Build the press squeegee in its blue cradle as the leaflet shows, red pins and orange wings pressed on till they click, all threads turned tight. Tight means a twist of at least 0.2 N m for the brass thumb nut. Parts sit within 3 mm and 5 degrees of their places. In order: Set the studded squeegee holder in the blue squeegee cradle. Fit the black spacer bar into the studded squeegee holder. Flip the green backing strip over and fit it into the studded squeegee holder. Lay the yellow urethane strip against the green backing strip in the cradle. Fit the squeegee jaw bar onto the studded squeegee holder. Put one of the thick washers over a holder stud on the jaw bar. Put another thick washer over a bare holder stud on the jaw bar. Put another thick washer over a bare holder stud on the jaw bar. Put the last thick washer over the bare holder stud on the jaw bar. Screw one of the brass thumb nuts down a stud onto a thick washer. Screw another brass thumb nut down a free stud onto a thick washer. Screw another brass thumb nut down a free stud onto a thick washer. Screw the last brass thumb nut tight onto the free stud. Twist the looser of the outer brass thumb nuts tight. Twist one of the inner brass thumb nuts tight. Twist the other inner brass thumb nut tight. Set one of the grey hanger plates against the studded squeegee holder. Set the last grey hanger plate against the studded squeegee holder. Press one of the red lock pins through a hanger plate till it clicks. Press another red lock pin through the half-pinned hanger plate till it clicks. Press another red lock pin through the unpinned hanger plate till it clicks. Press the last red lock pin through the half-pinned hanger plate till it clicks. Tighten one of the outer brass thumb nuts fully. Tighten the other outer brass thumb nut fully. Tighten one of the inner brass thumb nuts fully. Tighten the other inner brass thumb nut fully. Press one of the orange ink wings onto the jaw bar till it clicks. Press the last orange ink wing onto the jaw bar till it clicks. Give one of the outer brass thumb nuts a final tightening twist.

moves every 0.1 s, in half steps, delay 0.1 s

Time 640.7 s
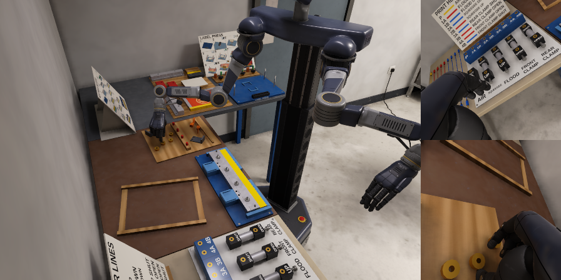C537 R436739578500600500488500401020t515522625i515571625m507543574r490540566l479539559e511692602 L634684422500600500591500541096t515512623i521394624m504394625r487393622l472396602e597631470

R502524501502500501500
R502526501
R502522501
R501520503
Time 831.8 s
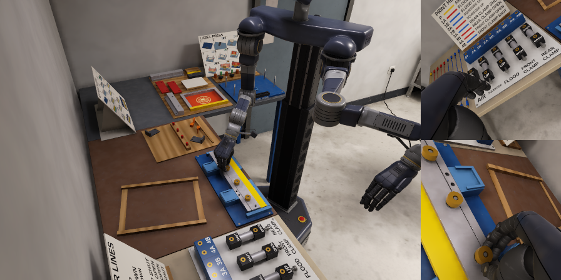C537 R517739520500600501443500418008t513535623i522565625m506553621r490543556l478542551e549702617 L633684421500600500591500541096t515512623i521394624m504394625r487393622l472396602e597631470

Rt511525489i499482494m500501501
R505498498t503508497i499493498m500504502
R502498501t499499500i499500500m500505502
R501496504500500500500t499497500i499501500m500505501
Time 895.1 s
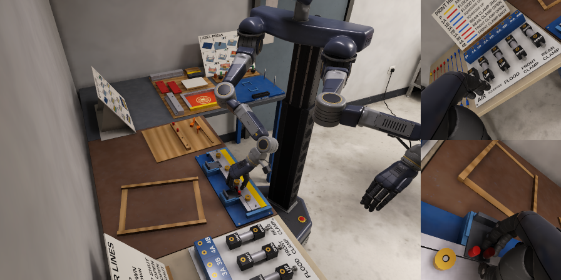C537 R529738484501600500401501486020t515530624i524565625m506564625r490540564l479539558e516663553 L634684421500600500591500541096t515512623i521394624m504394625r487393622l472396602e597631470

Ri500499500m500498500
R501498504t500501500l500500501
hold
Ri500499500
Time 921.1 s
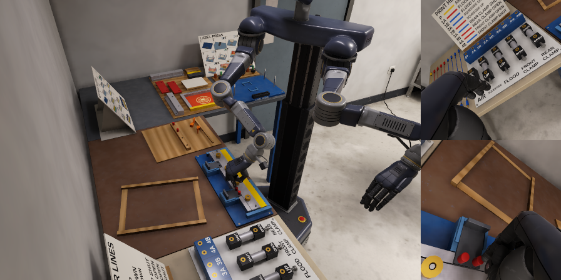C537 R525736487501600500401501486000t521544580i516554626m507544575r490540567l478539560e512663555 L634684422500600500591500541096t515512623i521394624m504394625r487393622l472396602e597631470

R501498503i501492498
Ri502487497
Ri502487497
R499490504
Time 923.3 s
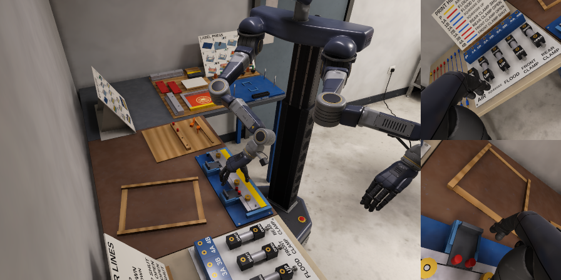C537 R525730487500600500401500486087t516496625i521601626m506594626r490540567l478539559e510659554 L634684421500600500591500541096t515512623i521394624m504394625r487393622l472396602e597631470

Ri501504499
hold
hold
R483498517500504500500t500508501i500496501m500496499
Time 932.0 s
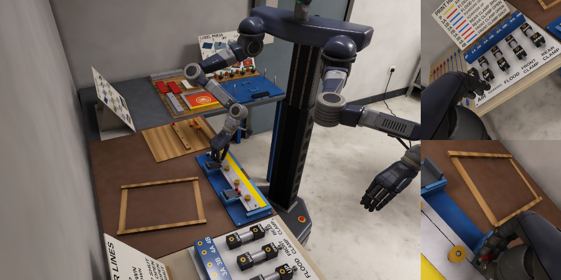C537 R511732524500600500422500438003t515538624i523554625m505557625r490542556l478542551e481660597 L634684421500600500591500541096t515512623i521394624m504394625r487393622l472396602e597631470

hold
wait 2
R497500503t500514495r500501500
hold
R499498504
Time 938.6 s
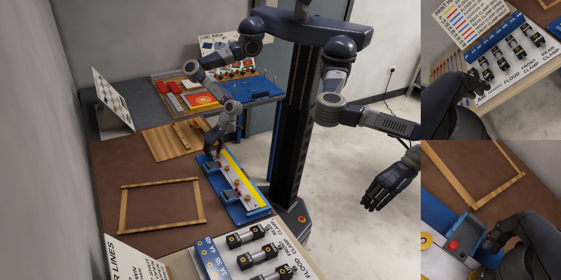C537 R502731539504600503409505458023t515528624i524566625m506566625r490540566l478539559e480659608 L634684421500600501591500541096t515512623i521394624m504394625r487393622l472396602e597631470

R432492601501548503500e506490589
R431492603501548503500e511486589
R431496603501548503500e516484586
R432496601501548503500e522484582
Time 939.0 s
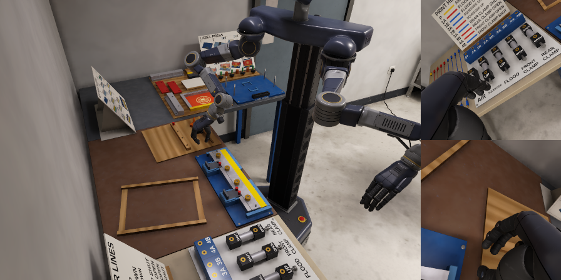C537 R487729561503600501400503494023t515528624i524566625m506566625r490540566l478539559e481657629 L634684422500600500591500541096t515512623i521394624m504394625r487393622l472396602e597631470

R432496601499548502500e526482577
R432496601499550502500e528482571
R432498601502550501500e531486562
R432498601502548501500e532486554
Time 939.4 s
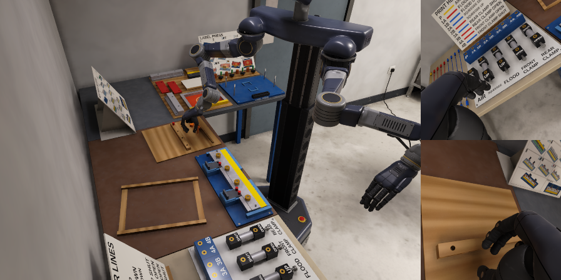C537 R471729583502600499405503531023t515528624i524566625m506566625r490540566l478539559e487653647 L634684422500600500591500541096t515512623i521394624m504394625r487393622l472396602e597631470

R432500601501548503500e530488547
R433500599501548503500e527492537
R433502597501546503500e524496528
R441506587501542503500e517500519
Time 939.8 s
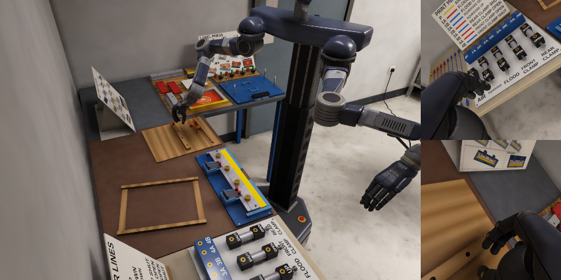C537 R456729605501600500422501563023t515528624i524566625m506566625r490540566l478539559e494650658 L634684422500600500591500541096t515512623i521394624m504394625r487393622l472396602e597631470

R453510572502534501500e510506508
R471518545502522501500e504512499
R489526519e501516492
R499518504501502503500e498510493
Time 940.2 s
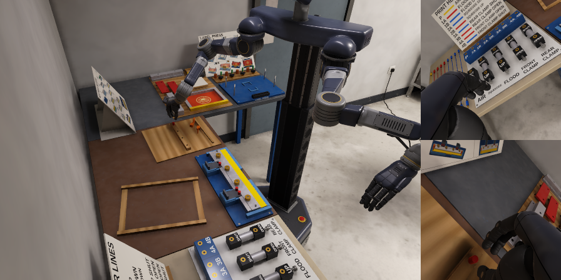C537 R447732618501600500438501579023t515528624i524566625m506566625r490540566l478539559e497651661 L633684422500600500591500541096t515512623i521394624m504394625r487393622l472396602e597631470

hold
R502500501500500500500
hold
hold
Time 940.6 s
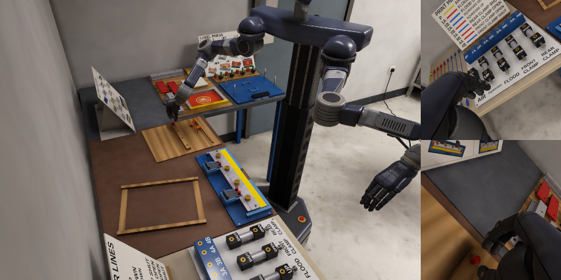C537 R447734618500600500439500579023t515528624i524566625m506566625r490540566l478539559e497652661 L634684422500600500591500541096t515512623i521394624m504394625r487393622l472396602e597631470

hold
hold
hold
R504500499
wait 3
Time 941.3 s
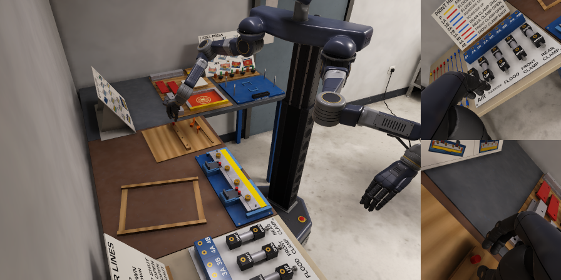C537 R447734618500600500438500579023t515528624i524566625m506566625r490540566l478539559e497652661 L633684422500600500591500541096t515512623i521394624m504394625r487393622l472396602e597631470

R500510500
R498522499
R498524499
R500522500
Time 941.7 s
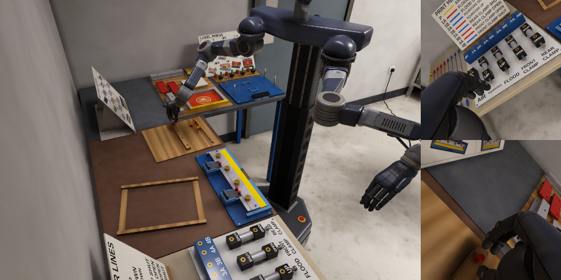C537 R447737618501600500438500579023t515528624i524566625m506566625r490540566l478539559e497654660 L634684422500600500591500541096t515512623i521394624m504394625r487393622l472396602e597631470

R502520501
R501518503
hold
R502502501
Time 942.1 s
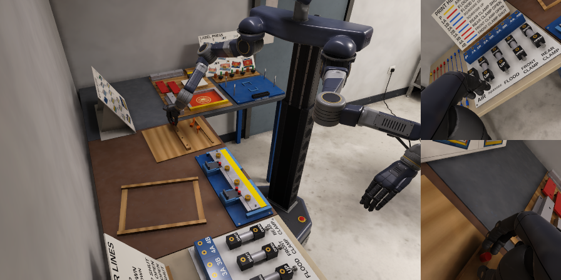C537 R447742618500600500438500579023t515528624i524566625m506566625r490540566l478539559e497657658 L633684422500600500591500541096t515512623i521394624m504394625r487393622l472396602e597631470

hold
Rt500505500i500495500m500495500
hold
Ri500495500m500495500
Rt500504500i500495500m500495500
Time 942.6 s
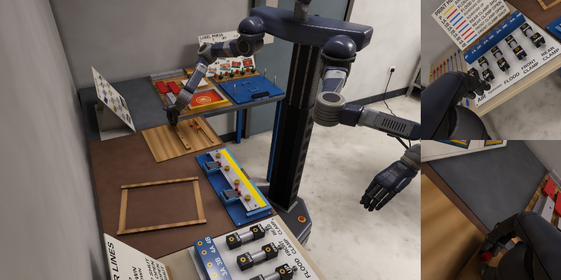C537 R447742617500600500438500579015t515532624i524561625m506562625r490540566l478539559e497657658 L633684422500600500591500541096t515512623i521394624m504394625r487393622l472396602e597631470

Rt500504500i500495500m500495500
Rt500504500i500495500m500495500
Rt500505500i499494500m500494500
Rt500504499i499498499m500498499
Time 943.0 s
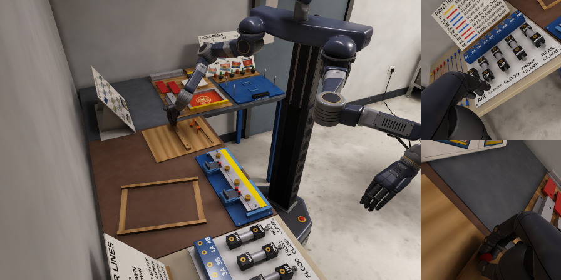C537 R447742618500600500438500579007t515535625i524557626m506557626r490540566l478539559e497657658 L633684422500600500591500541096t515512623i521394624m504394625r487393622l472396602e597631470

Rt501510497i498496498m500496497r500500498l501500498
Rt502516493i498493496m499493495r500500497
Rt502517494l501500497
Ri498490497m499491496r500500497
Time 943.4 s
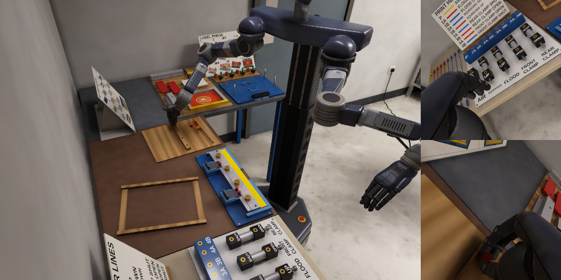C537 R447742618500600500438500579004t515537624i524557625m506556625r490540564l479539558e497657658 L633684422500600500591500541096t515512623i521394624m504394625r487393622l472396602e597631470

Rt501515495i498490497r500500497l501500498
Rt500509497i498492498m500494498l501500498
Rr500500497l500500498
R502490501t500510497l500500498
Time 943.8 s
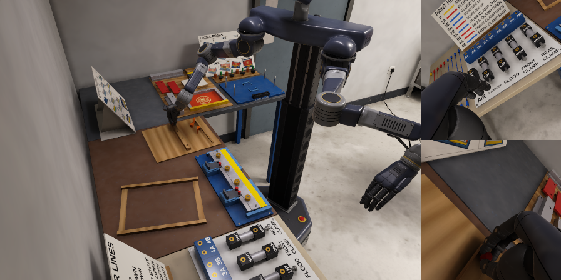C537 R447742618500600500438500579003t515538624i524556626m505555625r490540561l479540555e497657658 L633684422500600500591500541096t515512623i521394624m504394625r487393622l472396602e597631470

R502472501i499492497r500501497l500500498e495482507
R503462491500498500500e490478503
R507462475499492502500r500501498l500501498e490484499
R516468448500486500500e482492485
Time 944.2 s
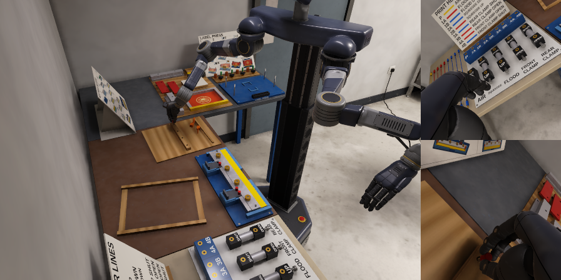C537 R447736616500600500437500578003t515537624i524555626m506555625r490541558l479540553e496654659 L633684422500600500591500541096t515512623i521394624m504394625r487393622l472396602e597631470

R526472422500478500500t502512496i498495498r500501499e473498469
R534478404500472500500e467504456
R543482392500468500500i498494498m500494497r499501499l500501499e462506446
R549482388500466500500e463510438
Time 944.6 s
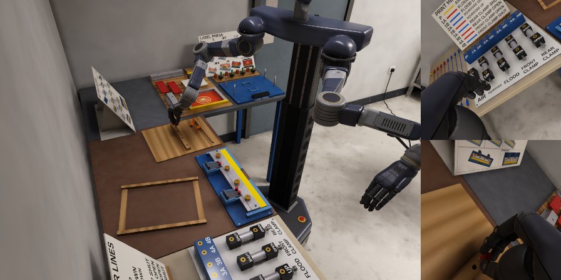C537 R453730598500600500424500565003t515537624i524556626m506555625r490542557l478541552e491653653 L633684422500600500591500541096t515512623i521394624m504394625r487393622l472396602e597631470

R554484390500466500500e467512433
R561486394498466499500e471512428
R567488396498464499500e474512425
R572490400500464500500e478516418
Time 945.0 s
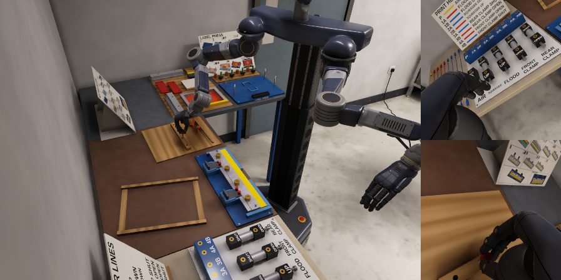C537 R464727576500600500411500546003t515537624i524556626m506555625r490542556l478542551e483655639 L633684421500600500591500541096t515512623i521394624m504394625r487393622l472396602e597631470

R577492404500466500500e484518414
R582494408498466499500e489514411
R585496411498464499500e496514409
R589498417500464500500e505518408
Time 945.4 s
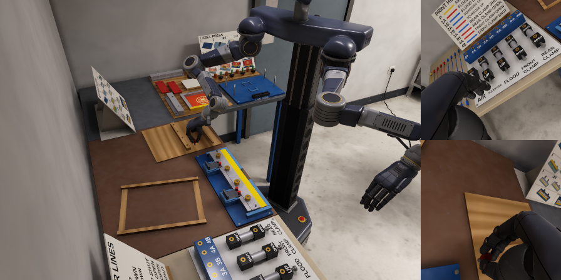C537 R483726552500600500402500518003t515537624i524556626m506555625r490542556l478542551e480659620 L634684421500600500591500541096t515512623i521394624m504394625r487393622l472396602e597631470

R593500423500466500500e512518407
R588504432498470499500e518516415
R580512442498474499500e522516427
R559518459498480499500t500513496i498492497r500501500e521514448
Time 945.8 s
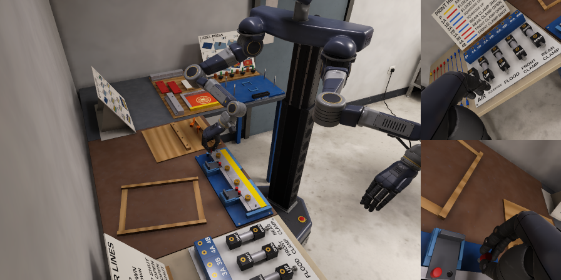C537 R502726535500600500400500493003t515537624i524556626m506555625r490542556l478542551e482662600 L634684421500600500591500541096t515512623i521394624m504394625r487393622l472396602e597631470

R531528484498490499500e513512475
R510526497498496499500t500513495m500493497e507510492
R499512502
hold
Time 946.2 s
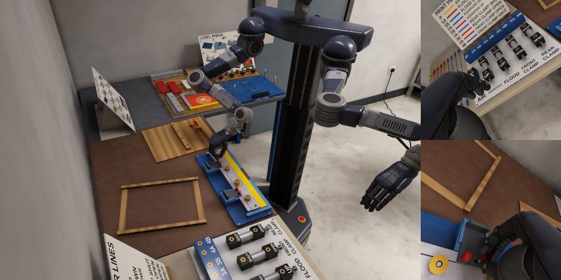C537 R509731530500600500401500486003t515537624i524556626m506555625r490543556l478542551e485665592 L634684421500600500591500541096t515512623i521394624m504394625r487393622l472396602e597631470

Rt501514495m500493496
R501500503
hold
Rt501515495i498491497m500492496
R499500504
Rt502516494
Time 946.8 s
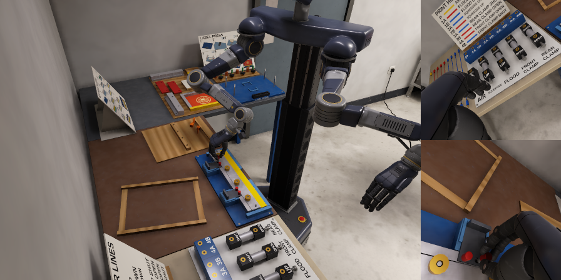C537 R509732530500600500401500486003t515537624i524556626m506555625r490543556l478542551e485666593 L634684421500600500591500542096t515512623i521394624m504394625r487393622l472396602e597631470

Ri498491496
hold
hold
R501500503501500503500
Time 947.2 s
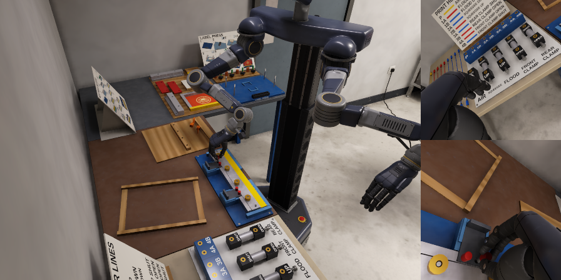C537 R508732531500600500401500486003t516538624i524556626m507555625r490543556l478542551e485666593 L634684421500600500591500541096t515512623i521394624m504394625r487393622l472396602e597631470

R503502503503500510500
R503506503505500510500
R503508503502500505500
R501510503
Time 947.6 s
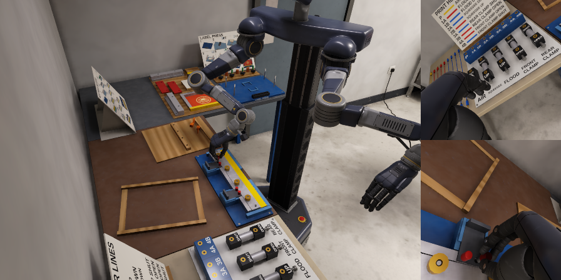C537 R509733531495600502401495486003t516538624i524556625m507555625r490543556l478542551e487666590 L634684421500600500591500541096t515512623i521394624m504394625r487393622l472396602e597631470

R499510502
R499510504
R501510503
hold
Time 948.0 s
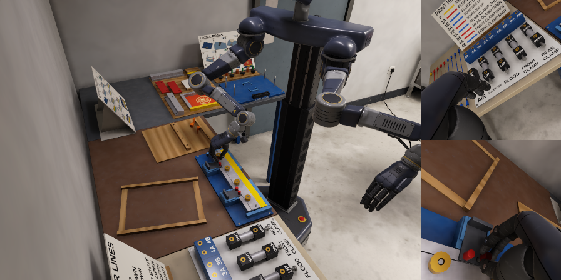C537 R508735531494600502401495486003t516538624i524556625m507555625r490543556l478542551e487667590 L634684421500600500591500541096t515512623i521394624m504394625r487393622l472396602e597631470

hold
hold
R503510503t502522491i497488495m499489494
R503516503t502523490m499488494
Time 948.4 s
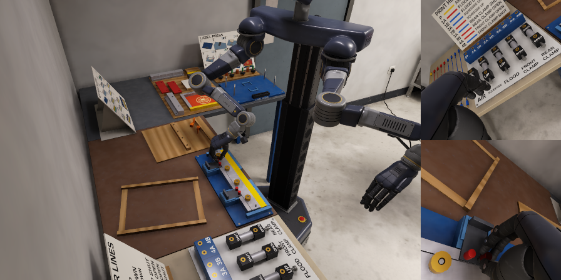C537 R508735531494600502401495486003t516538624i524556625m507555625r490543556l478542551e488667590 L634684421500600500591500541096t515512623i521394624m504394625r487393622l472396602e597631470

R503518503i497487495
R505518504
R505516504
hold
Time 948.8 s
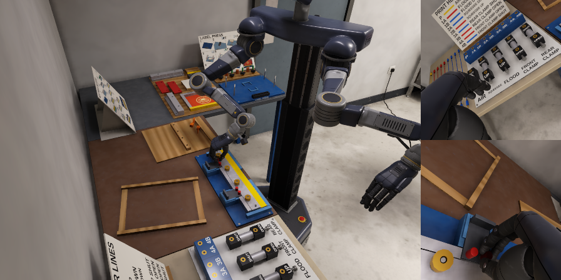C537 R509737531494600502401494486001t516539623i525556625m507555625r490543556l478542551e488668590 L634684422500600500591500541096t515512623i521394624m504394625r487393622l472396602e597631470

R504514501
hold
hold
R506514502
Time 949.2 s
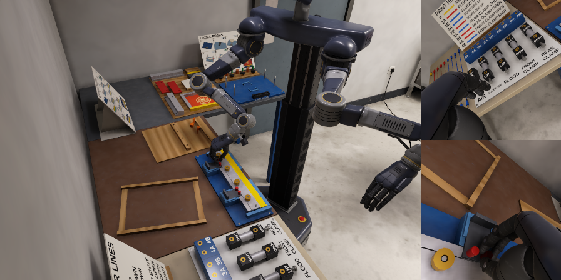C537 R509738531494600502401494486001t516540623i526556626m507556625r490543556l478542551e488669590 L634684422500600500591500541096t515512623i521394624m504394625r487393622l472396602e597631470

R508516503
hold
hold
hold
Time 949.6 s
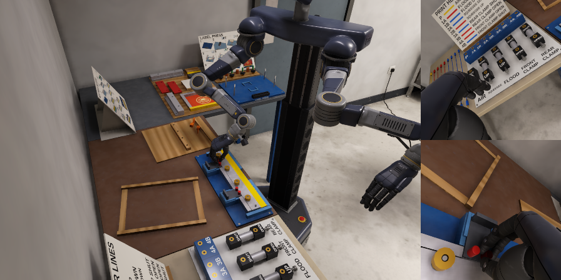C537 R509738531493600501401493486001t516540623i526556626m507556625r490543556l478542551e489669590 L634684422500600500591500541096t515512623i521394624m504394625r487393622l472396602e597631470

R504504501e499494497
R501494503t501516493i496490496m499491495e494490498
R499494502t500505498i499497499m500497498
Rt500499500i500501500m500501500
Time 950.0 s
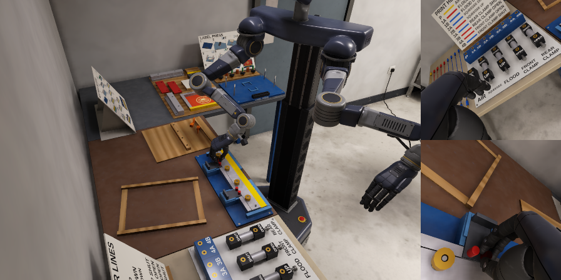C537 R509738531494600502401495486001t516540623i525556626m506556625r490543556l478542551e488668590 L633685421500600501591500541096t515512623i521394624m504394625r487393622l472396602e597631470

Rt500498500i501502500m500502500
R501496503t500497500i500503500m500503500
Rt500496500i500504500m500504500
Rt500493500i499507499m500508499r500500503l500499504
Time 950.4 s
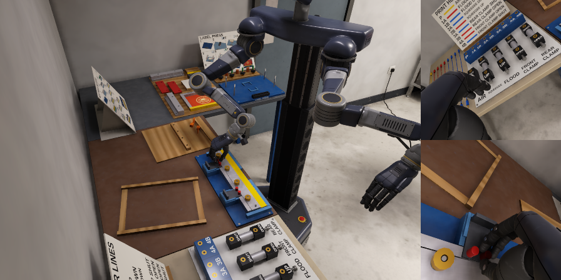C537 R509737531495600502401495486008t516537623i526560626m506559626r490543556l478542551e488668590 L634684421500600500591500542096t515512623i521394624m504394625r487393622l472396602e597631470

Rt500494501i498506499m500508499r500499504l500499503
Ri498503500m500504500r500498507l501498506
Rt499498501l501499503
Rm500498500r500500503l500500503
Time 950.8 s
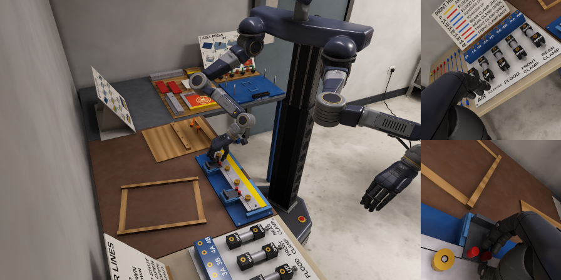C537 R509737531495600502401495486021t516530624i524566625m506566625r490541560l478540555e488668590 L634684421500600500591500542096t515512623i521394624m504394625r487393622l472396602e597631470

Rt500499500r500500502l500500502
Rm500499500r500500502
hold
Rl501500501
R501496503t500496500i500504500m500504500r500499501
R501482504500498500500t500494500i500506500m500506500l501500501
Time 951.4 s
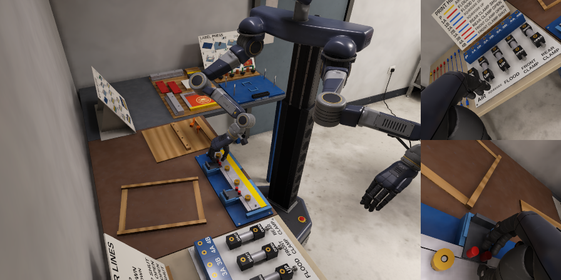C537 R509737531495600502401495486021t515529624i524565626m506565625r490541565l478539559e488668590 L634684421500600500591500541096t515512623i521394624m504394625r487393622l472396602e597631470

R500470506500494500500
R499476515499480497500
R498486523499464497500
R499492532499452497500e461450543
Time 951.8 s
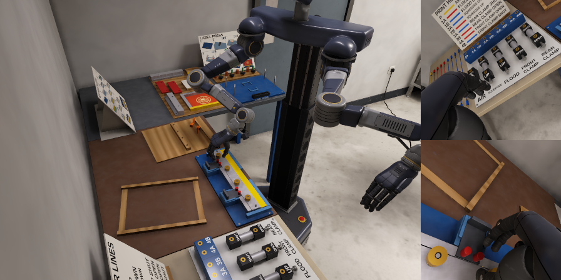C537 R509733532496600501403496475032t515523624i524571626m506571625r490540566l479539559e485665592 L634684421500600501591500541096t515512623i521394624m504394625r487393622l472396602e597631470

R500494536499446496500e459436549
R501498534500446494500e467438552
R502500530499454496500e473444546
R501506522499466496500
